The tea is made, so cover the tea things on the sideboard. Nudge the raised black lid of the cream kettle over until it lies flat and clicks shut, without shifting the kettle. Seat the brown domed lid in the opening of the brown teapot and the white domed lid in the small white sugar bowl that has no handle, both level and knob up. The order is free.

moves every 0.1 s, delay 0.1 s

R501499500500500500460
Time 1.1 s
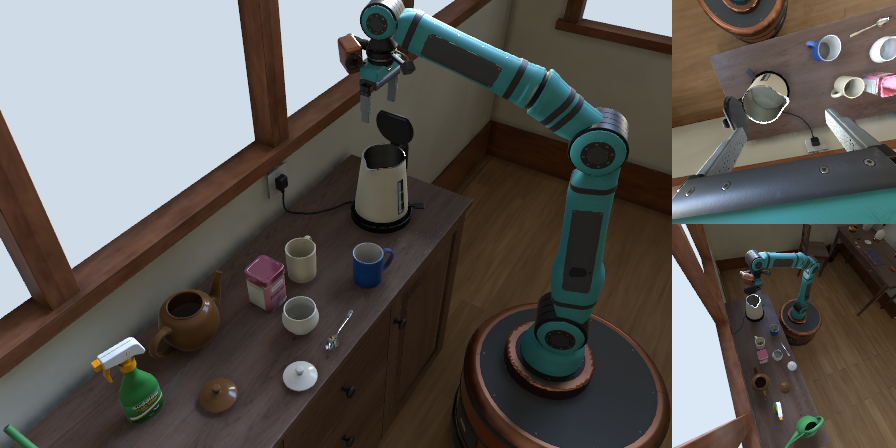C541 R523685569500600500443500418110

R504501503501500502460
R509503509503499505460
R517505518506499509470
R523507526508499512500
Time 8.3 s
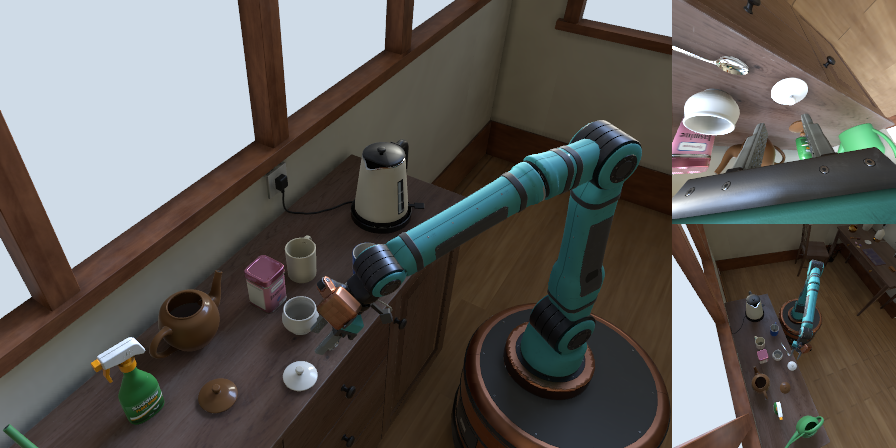C541 R483761447444582487522500402049

hold
R500501500
hold
hold
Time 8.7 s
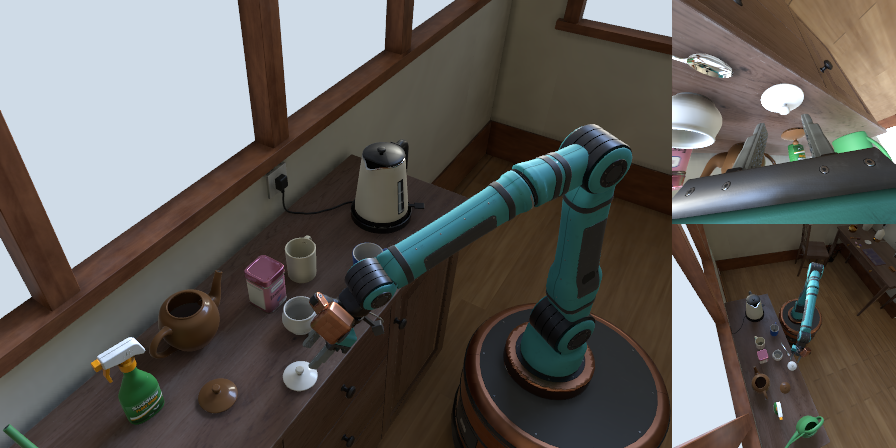C541 R480766445444582485526499403049

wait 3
R501498501
hold
hold
R497505499501500500500
R492513497
R487521495
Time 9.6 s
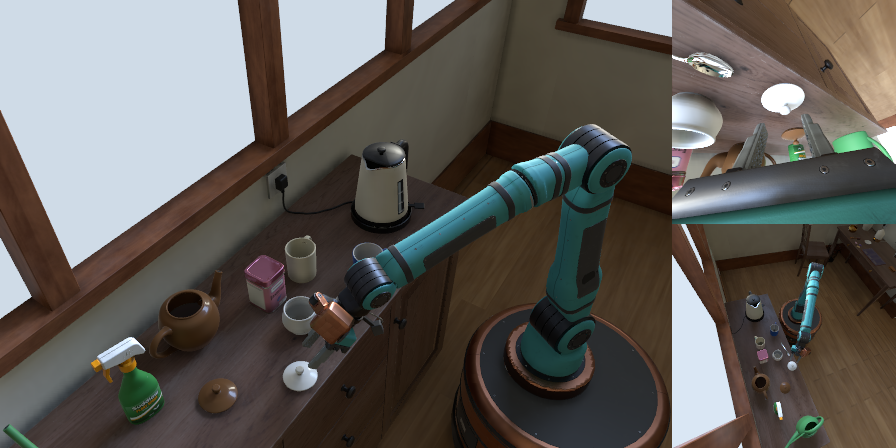C541 R479767445444582485526500403049

R486522495
R488519496
R491515497
R495508498
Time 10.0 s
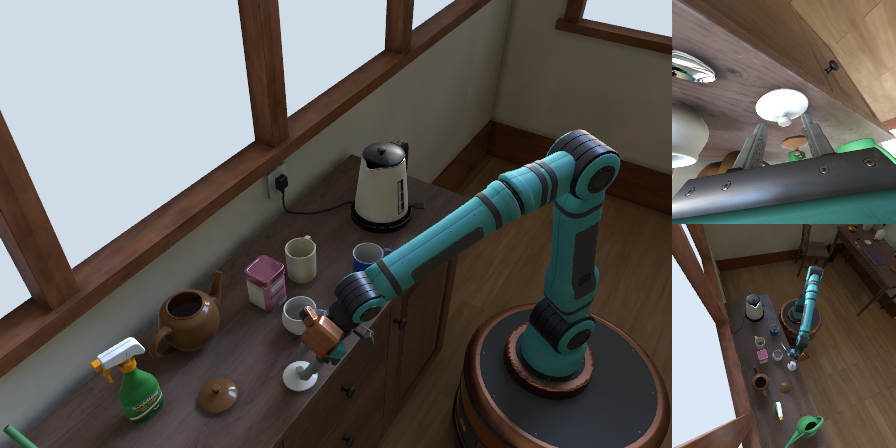C541 R474775444445582485526500403049

hold
hold
hold
R501498500500499500460
R501498500500499500460
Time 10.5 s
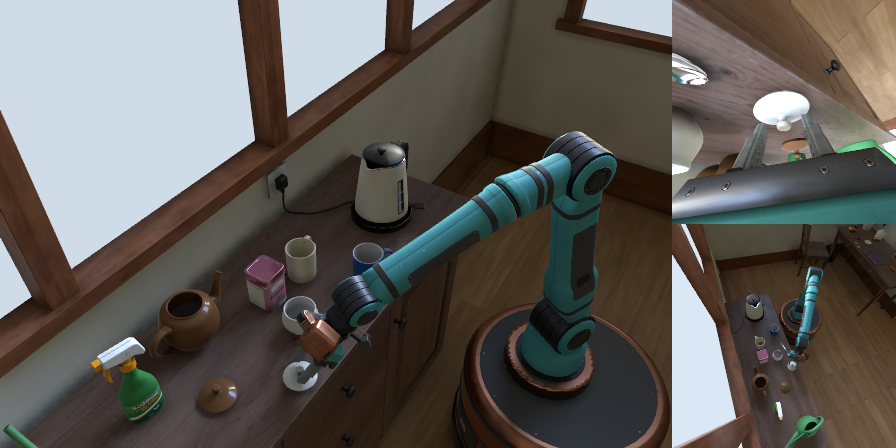C541 R474776443444582485526500403049

R501498501500500500460
R501498501500500500479
R501497501
R501488501
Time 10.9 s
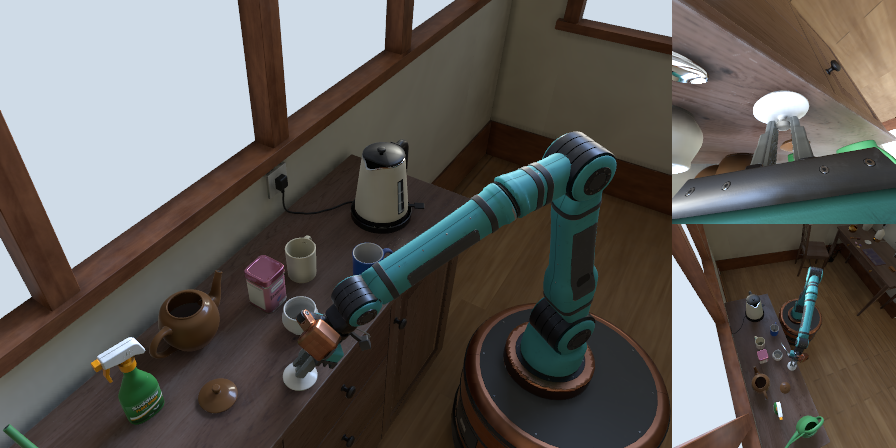C541 R474776443445582485527500404019

R501477502
R502462507500501500500
R502454513
R503451526500502501500
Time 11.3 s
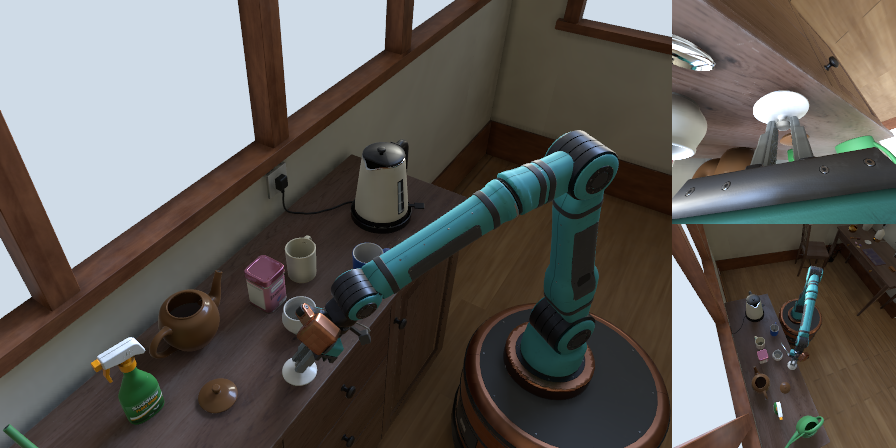C541 R474768445445582485526500403019

R504455538500502501500
R504465549500502501500
R504475555500502500500
R505486558500502500500
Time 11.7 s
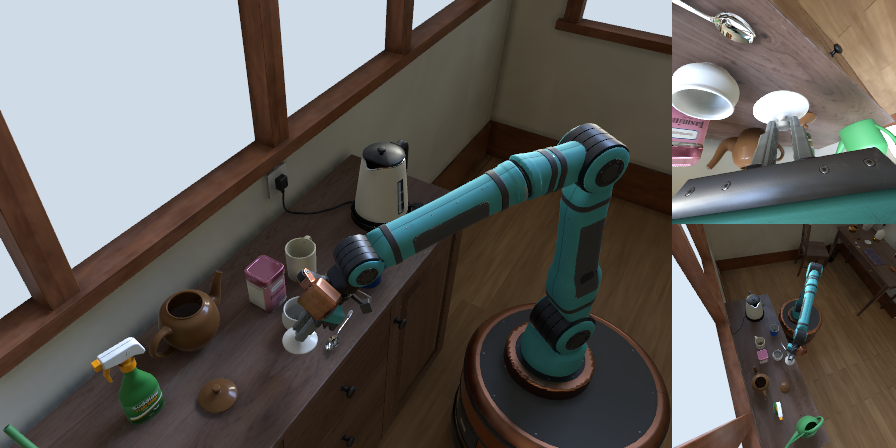C541 R474754458444582486524500403019

R505491558500503500500
R505497551
R504501541
R503503525501501500500
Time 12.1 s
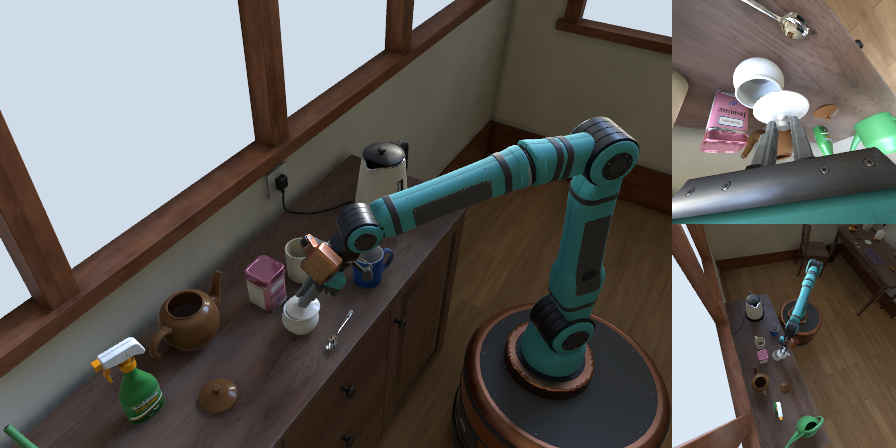C541 R475751477444582487522499402019

hold
hold
R501498500
hold
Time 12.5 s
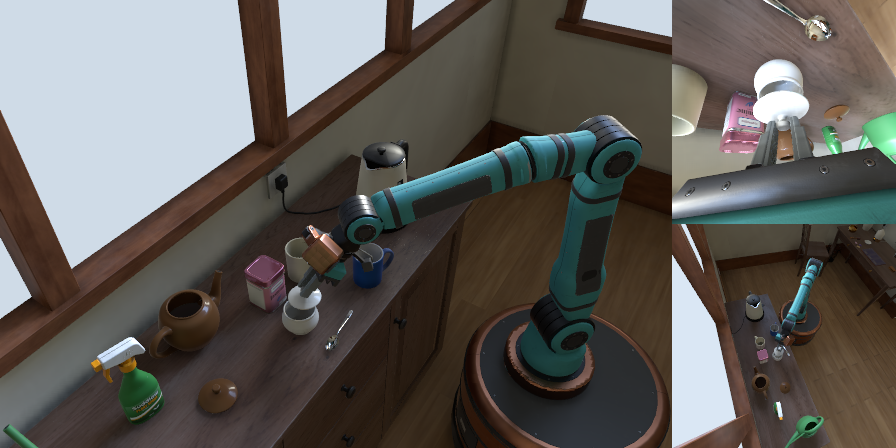C541 R476752481444582488521500402019

R500499500
R496505499
R491512498
R491517498
R494518499
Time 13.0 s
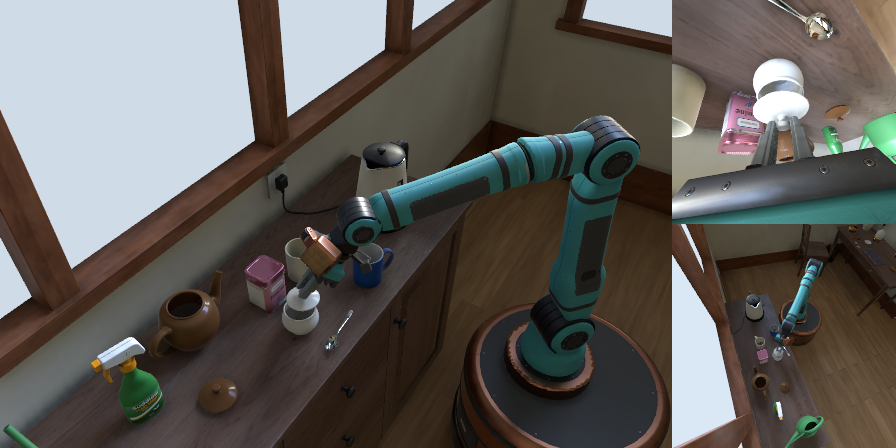C541 R474755481444582488521500402019

R498515500
R500513500
R501508500
hold
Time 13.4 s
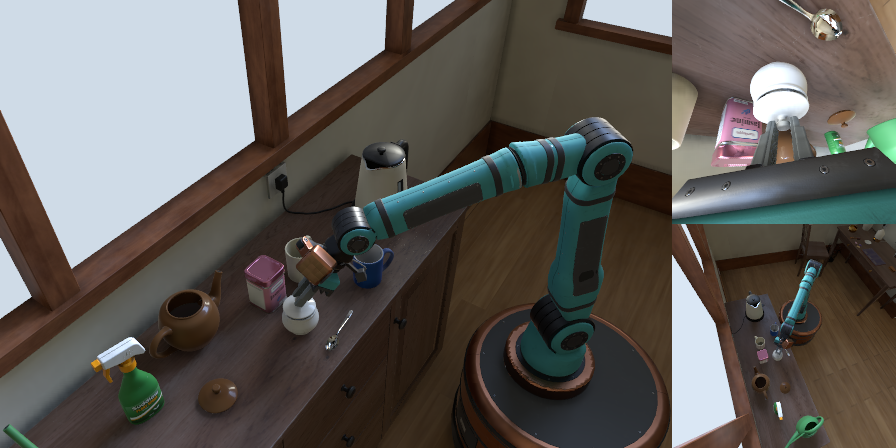C541 R472761481444582488521500402019

hold
hold
R501499500500500500530
hold
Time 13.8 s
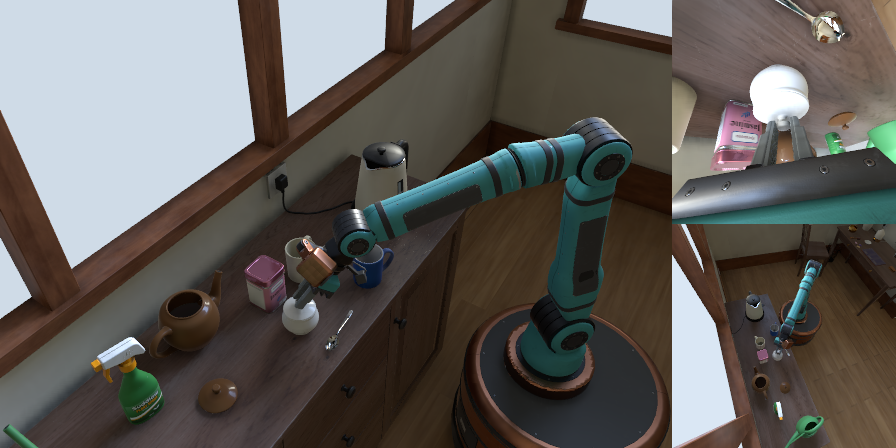C541 R472761481444582488521500402020

hold
hold
R502496500
R504488500499501501500
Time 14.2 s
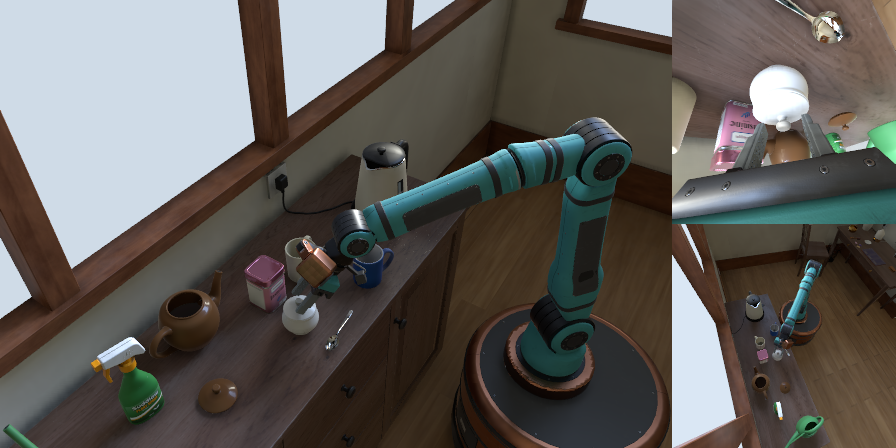C541 R472762481444582488521500402049

R506477497499502501500
R502467487499505501500
R495464473500506501500
R484471460500508501500
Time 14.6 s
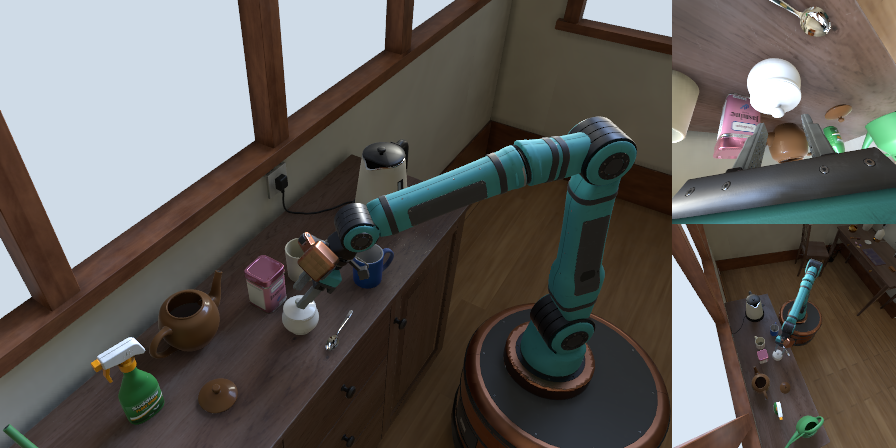C541 R473752477442581490517499401049

R475482451500508501500
R469493448500508501500
R467499447500508501500
R466502448500508502500
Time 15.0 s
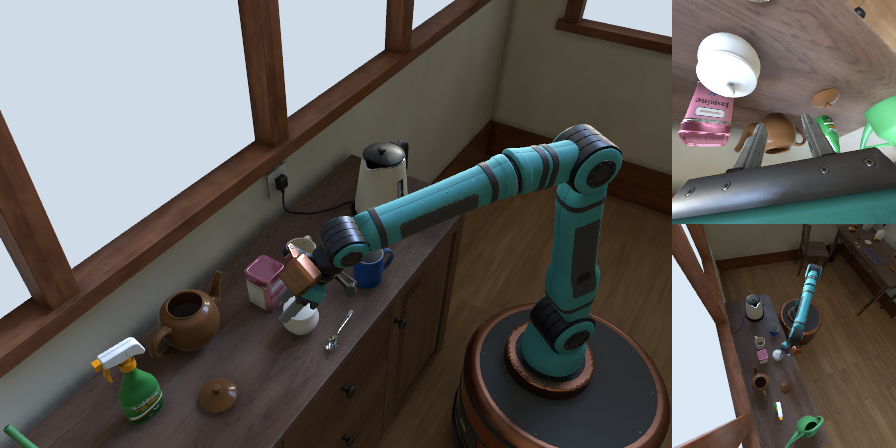C541 R463749459441581496507500400049

R466504448500507502500
R465508449500507502500
R464513451500507502500
R463520457499508502500
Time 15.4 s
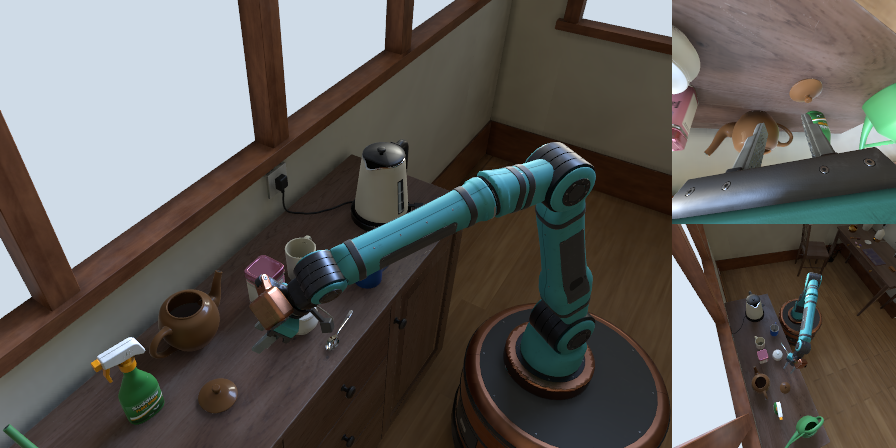C541 R450752441440580502498500400049

R465526463500507502500
R470529476500506501500
R477528486500504501500
R487518495
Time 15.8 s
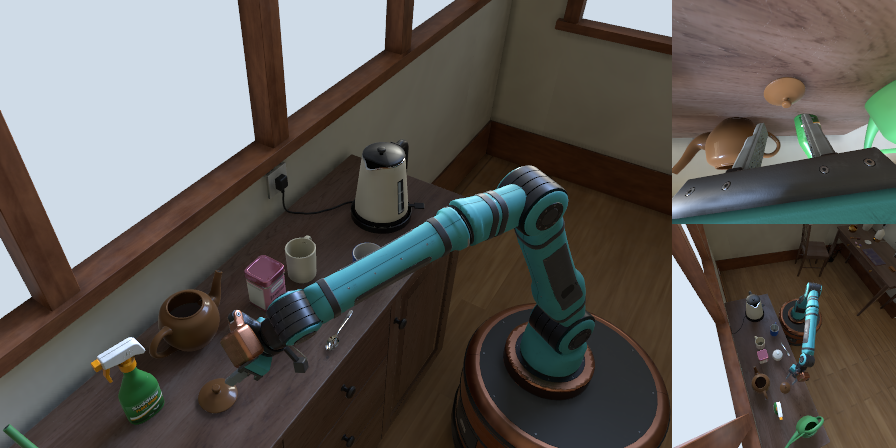C541 R439762431440579506490500401049

R495508499
hold
hold
R496507501
R490515501500500501500
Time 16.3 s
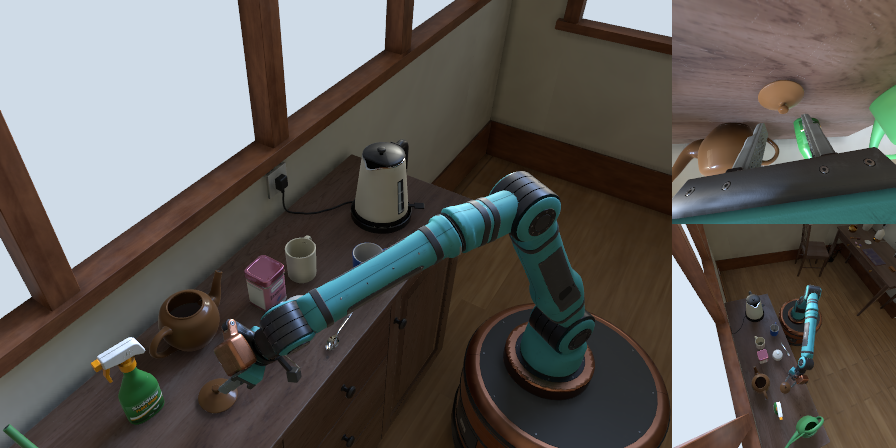C541 R437764431439579506489500401049

R484522502
R482523502
R485519502
R488516502
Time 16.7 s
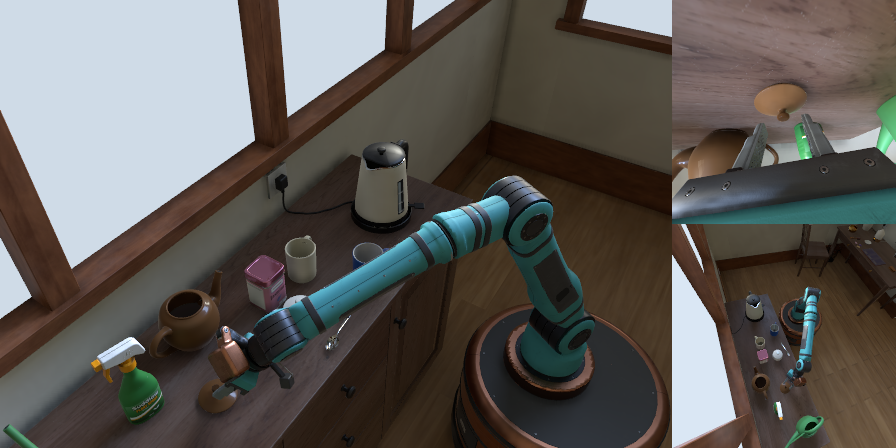C541 R432772431439579506489500401049

R494507501
R498502501
hold
hold
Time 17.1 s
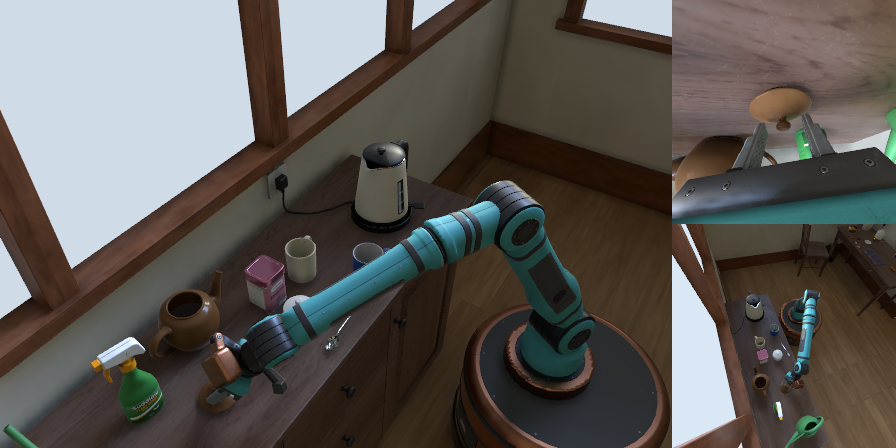C541 R429775431439579506489500401049

R501498500500500500460
R501498500500500500460
R501498500500500500464
hold
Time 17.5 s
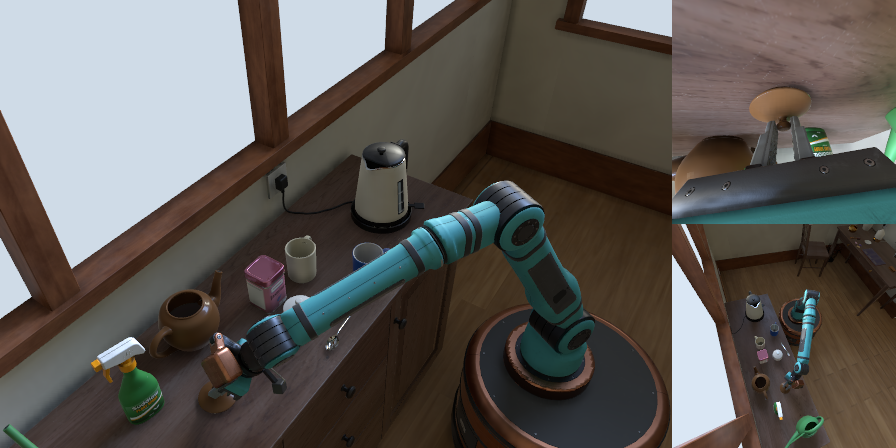C541 R429775431439579506489500401019

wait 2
R501493500
R501483500
R501468500
R502455500500499500500
R502446501
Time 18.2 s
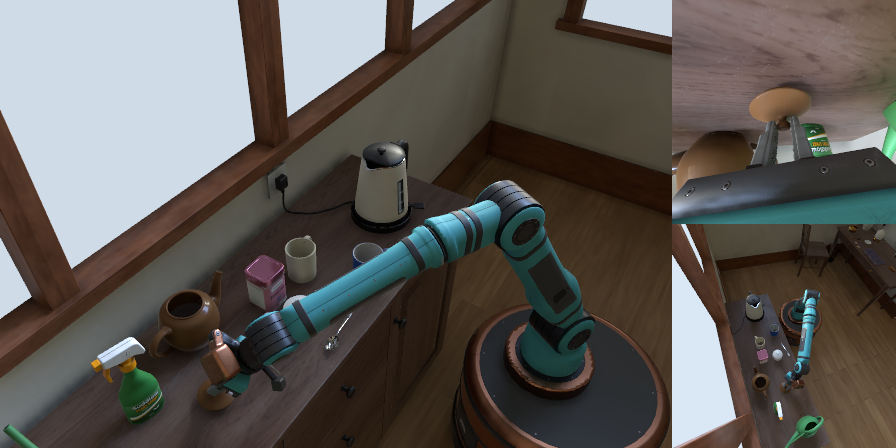C541 R429769431439579506489500401019

R501440502
R499438506500499501500
R497438510500498501500
R493441518500496501500
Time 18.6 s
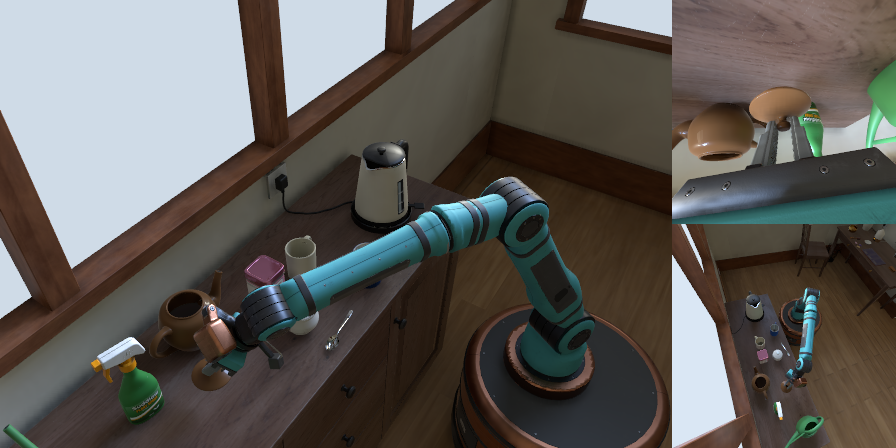C541 R428747433439579505491500400019

R489447527500495500500
R485458538500495500500
R482472547500494500500
R480485552500493500500
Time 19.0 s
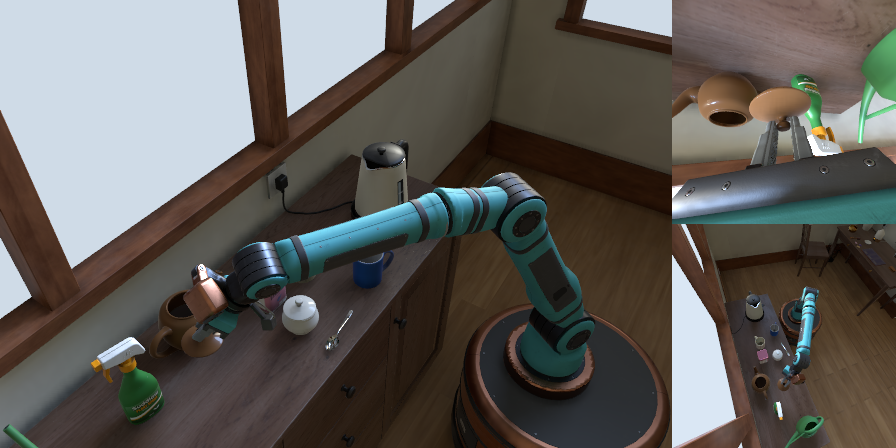C541 R423732444439579502497500400019

R479496555500493500500
R479504554501493501500
R480511553501494501500
R483516546500495501500
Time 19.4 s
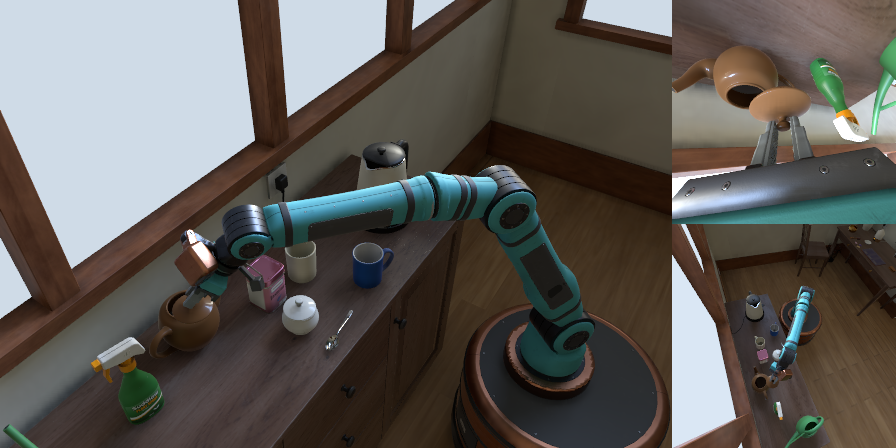C541 R416732461439579497505500400019

R487519537500496500500
R491516525500497500500
R496509513
hold
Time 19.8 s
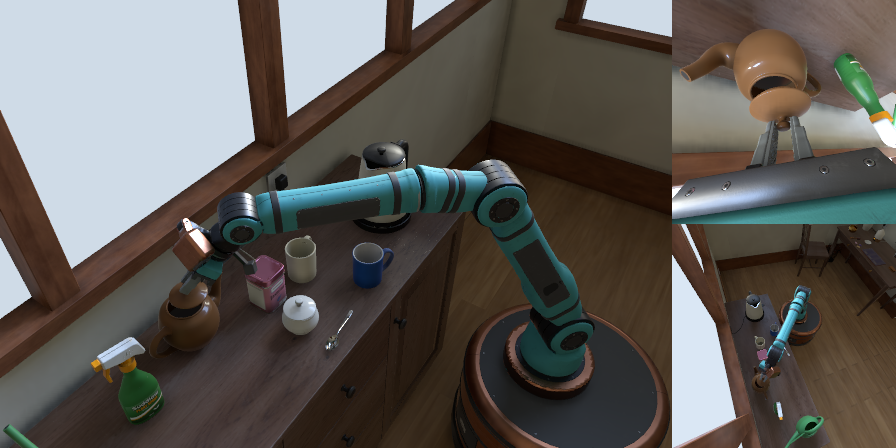C541 R411739473439579494510500400019

hold
hold
hold
R496505501
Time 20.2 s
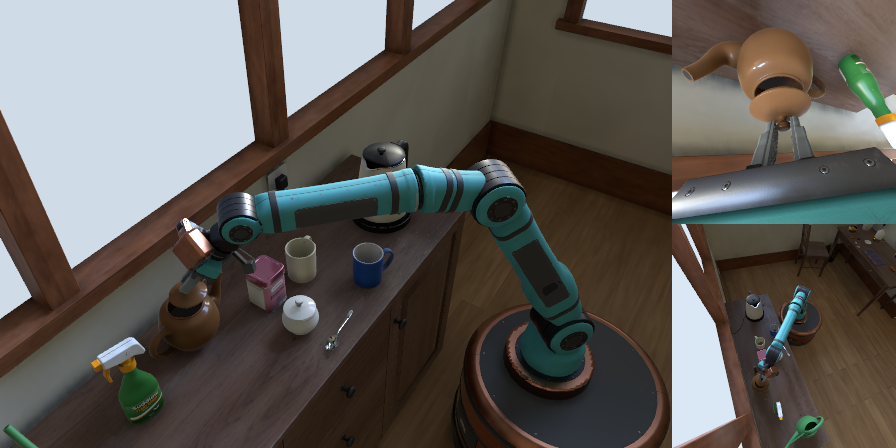C541 R411739473439579494510500400019

R491511501
R490518501
R493518500
R498515500
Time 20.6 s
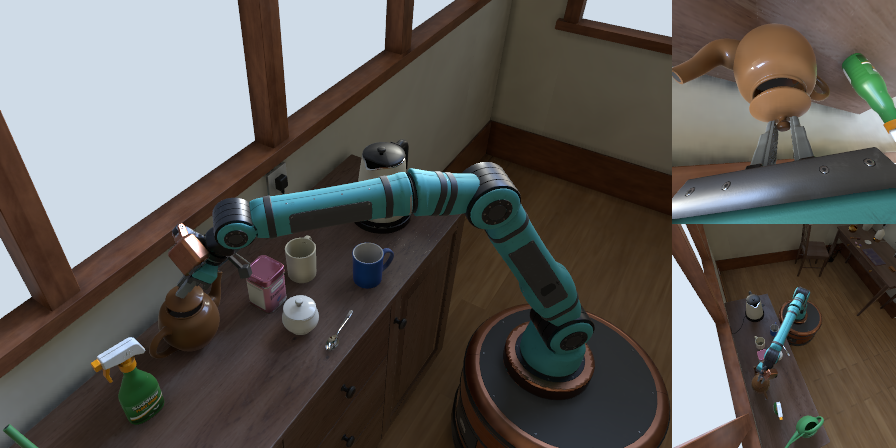C541 R408745474439579494510500400019

R501511500
R502507501
hold
hold
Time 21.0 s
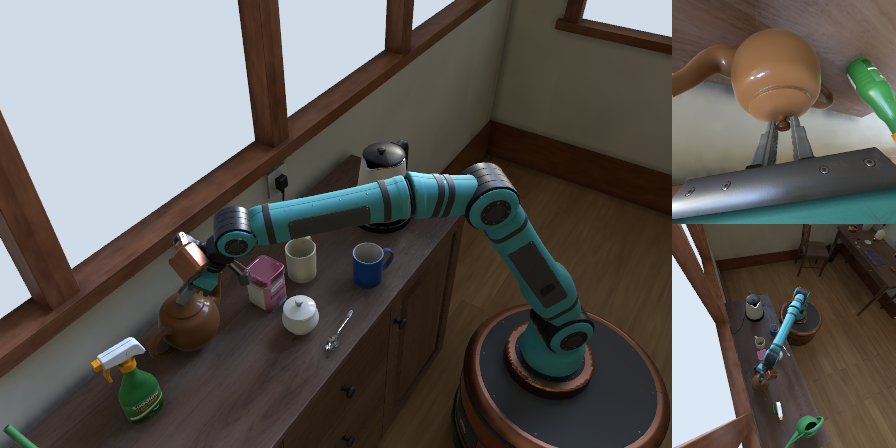C541 R408748474439579494510500400019

R501498500
hold
R501498500500500500540
R501498500500500500540
R501498500500500500540
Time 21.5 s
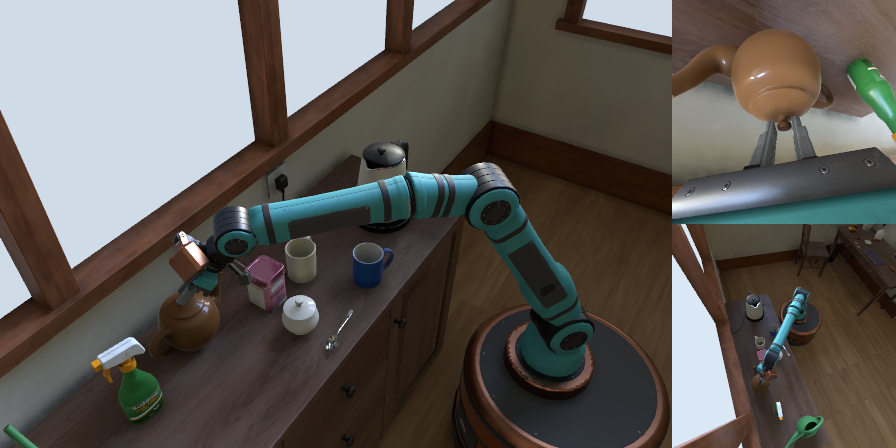C541 R408748474439579494510500400044

R501498500500500500520
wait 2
R502497500
R505490501
R509480501
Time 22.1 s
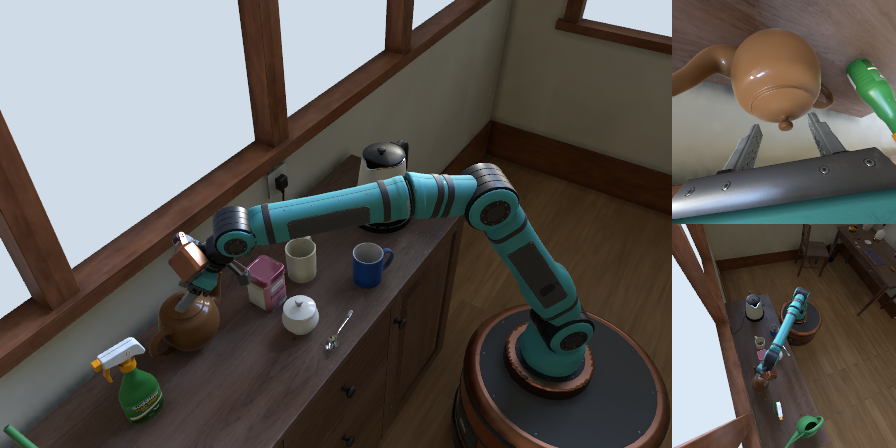C541 R408748473439579494510500400064

R514467502
R518458502
R520451502
R521447502
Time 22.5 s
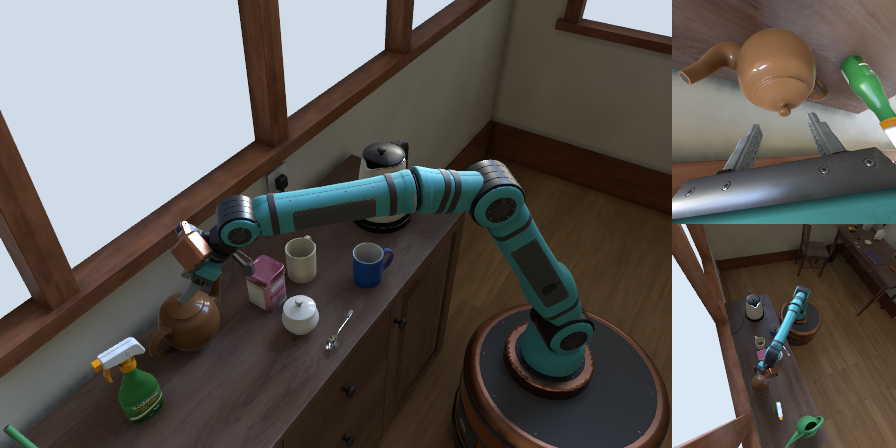C541 R412737474439579494510500400064

R521446502
R520450502
R517457501
R514465501
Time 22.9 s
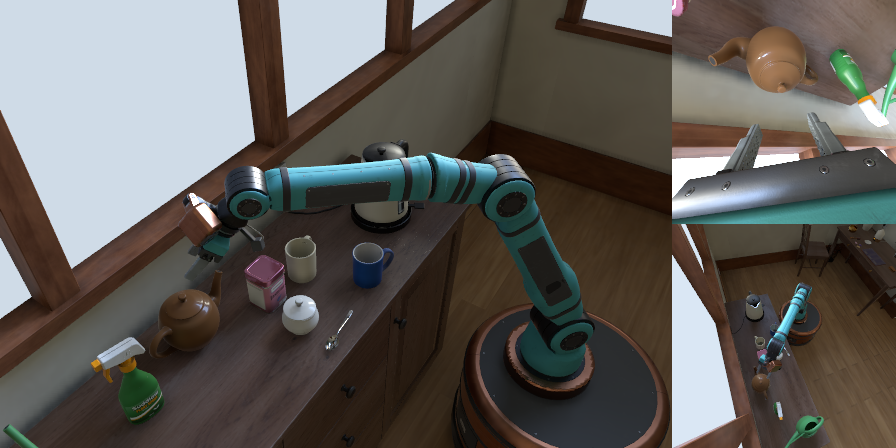C541 R419718475439579494510500401064

R509478501
hold
hold
hold
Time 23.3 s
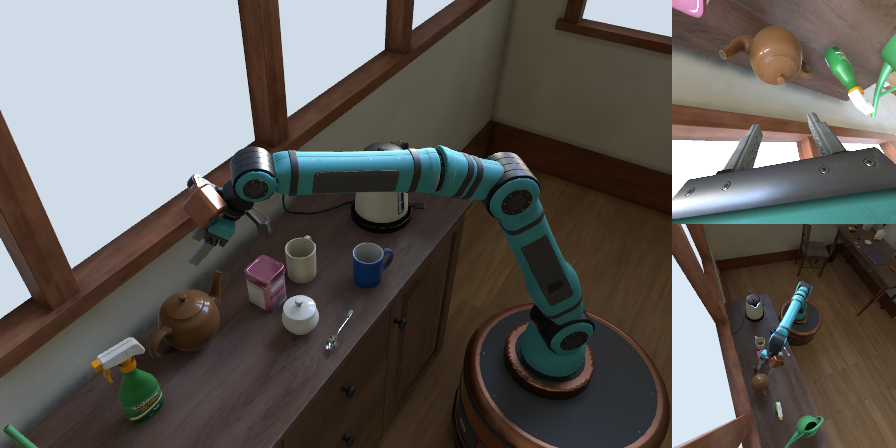C541 R421713475439579494510500401064

hold
R502498500
hold
hold
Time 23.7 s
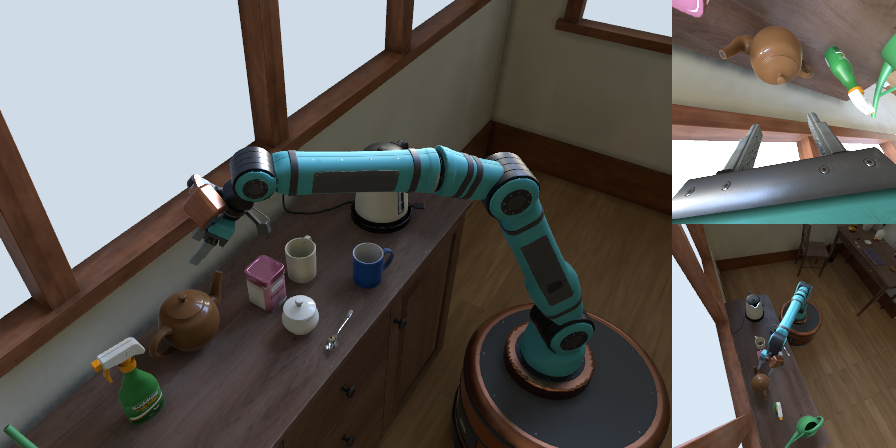C541 R421713475439579494510500400064

hold
hold
hold
hold
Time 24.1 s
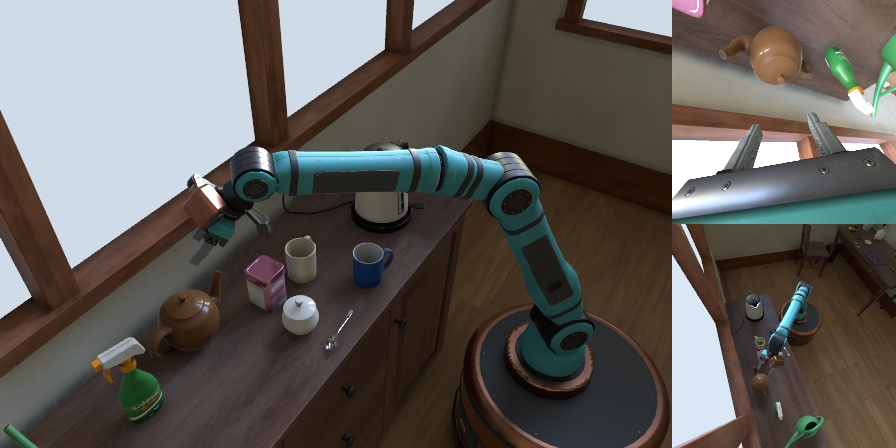C541 R421713475439579494510500400064

done
